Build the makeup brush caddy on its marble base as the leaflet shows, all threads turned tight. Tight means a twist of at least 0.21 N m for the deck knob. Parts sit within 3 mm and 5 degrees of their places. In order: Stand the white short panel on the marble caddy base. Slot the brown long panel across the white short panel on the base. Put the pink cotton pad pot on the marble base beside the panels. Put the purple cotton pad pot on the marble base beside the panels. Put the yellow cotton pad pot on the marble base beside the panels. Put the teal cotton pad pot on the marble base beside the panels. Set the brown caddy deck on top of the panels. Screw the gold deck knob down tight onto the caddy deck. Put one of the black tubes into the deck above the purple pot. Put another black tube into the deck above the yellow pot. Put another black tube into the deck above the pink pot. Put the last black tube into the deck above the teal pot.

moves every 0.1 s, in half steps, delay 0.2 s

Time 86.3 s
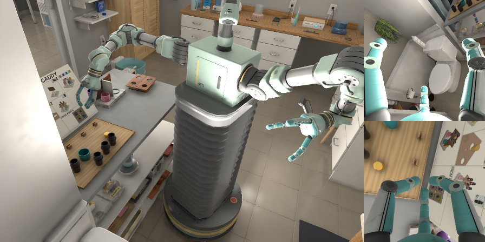C538 R389685503470585456419501559020t500482646i515509647m485509646e427625593 L595641416407521468475529592142t500582647i571459647m429459647e621571410

R516542362498486504500
R515544364498486504500
R516546367498488504500
R515546373498490504500
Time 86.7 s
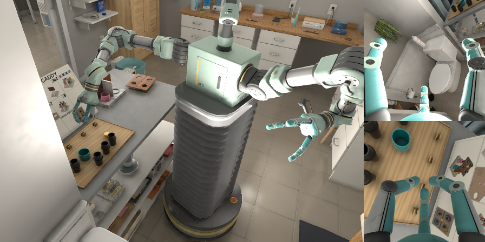C538 R391692481473584453414501551020t500482646i515509647m485509646e419624573 L595641416407521468475529592142t500582647i571459647m429459647e621571410

R514544393499492502500
R511538418497494501500
R507526452
hold
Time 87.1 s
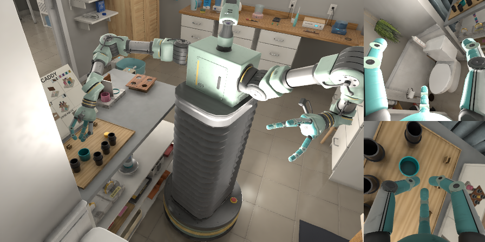C538 R393700461474583451411500547020t500482646i515509647m485509646e416628554 L595641416407521468475529592142t500582647i571459647m429459647e621571410

hold
hold
R502498501
hold
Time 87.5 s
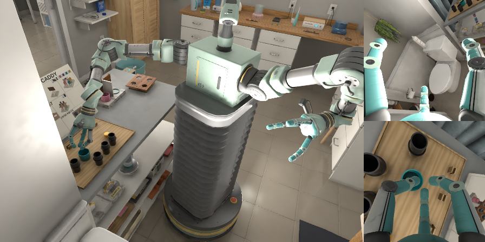C538 R394703456475583450411500546020t500482646i515509647m485509646e415629552 L596641416407521468475529592142t500582647i571459647m429459647e621571410

R501508503
R497524505
R497540505
R497548505
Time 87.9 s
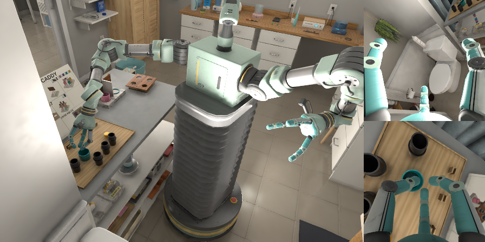C538 R393705456475583450411500546020t500482646i515509647m485509646e415630551 L596641416407521468475529592142t500582647i571459647m429459647e621571410

R500542504
hold
hold
hold
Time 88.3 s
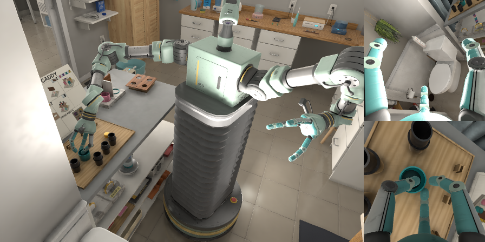C538 R393711457475583450411501546020t500482646i515509647m485509646e416634551 L595641416407521468475529592142t500582647i571459647m429459647e621571410

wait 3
R499498502
hold
hold
R501498503
hold
hold
Rt500504500i495497499m503498500
Ri495497499
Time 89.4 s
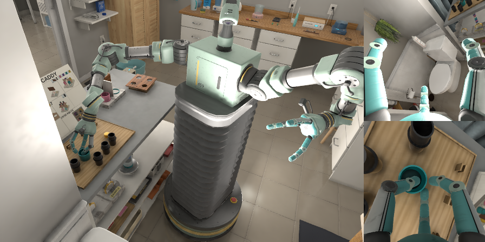C538 R393712457475583450411500546020t500482646i515509647m485509646e416634551 L596641416407521468475529592142t500582647i571459647m429459647e621571410

Rt500504500i496497500m504498500
Rt500504500i497497500m504498500
Rt500504500i497498500m504498500
Rt500504500i496498500m504498500
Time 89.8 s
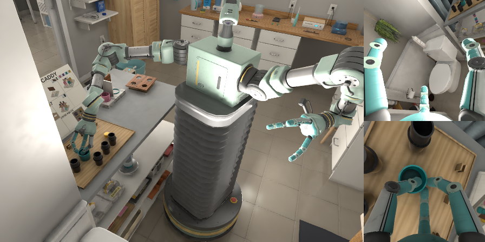C538 R393712457475583450411500546010t500486646i511506647m489507646e416634551 L595641416407521468475529592142t500582647i571459647m429459647e621571410

Rt500504500i496498500m504497500
Ri496497500m504497500
Rt500501499i499499499m501499499
Rt500504497i495497496m505497496
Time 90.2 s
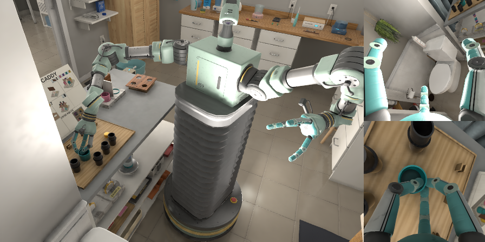C538 R393712457475583450411500546003t500490647i508505647m492505647e416634551 L596641416407521468475529592142t500582647i571459647m429459647e621571410

Rt500508496i491494494m509495494
Rt500508496
Rm506495496
R502496501i495494496m503494497
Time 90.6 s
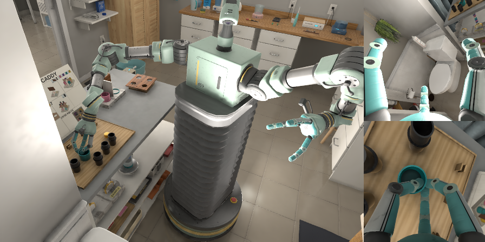C538 R393712457475583450411500546000t500491646i505504645m496505645e416634551 L595641416407521468475529592142t500582647i571459647m429459647e621571410

R501482503
R501462507
R503442529500504500500
R508432560500510500500
R511430593500514500500
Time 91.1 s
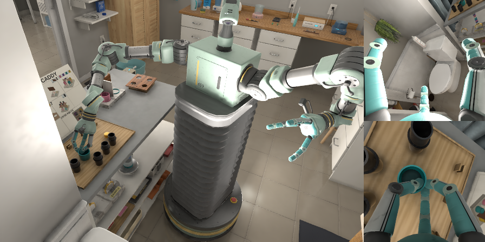C538 R393708458474583450411500546000t500490646i505504645m496504645e416632552 L595641416407521468475529592142t500582647i571459647m429459647e621571410

R513432619501520498500i496493496m502494497e515464611
R514438635501524498500e526470621
R514444640501528498500
R515448642499532497500
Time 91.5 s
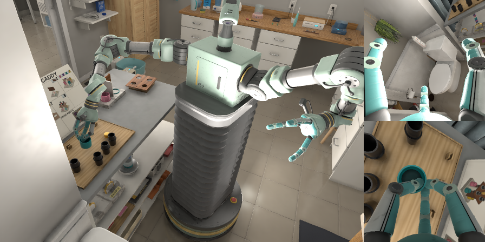C538 R394698472471583452415500553000t500490646i505504645m496504645e418626569 L596641416407521469475529592142t500582647i571459647m429459647e621571410

R517452643499534497500i496494497m501494498
R516452645499538497500
R515454647501538498500
R515456647501540498500
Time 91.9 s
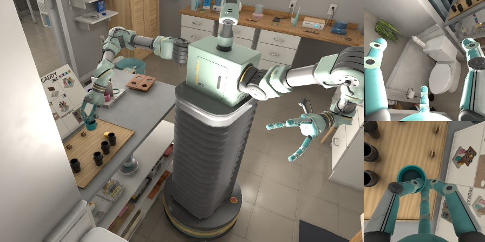C538 R396690494464583458426502567000t500490646i505504645m496504644e426625590 L595641416407521469475529592142t500582647i571459647m429459647e621571410

R517460648501542498500
R518460646501542498500t500508496i497493497m500493499e589524604
R517462648501542498500
R517464648499542497500
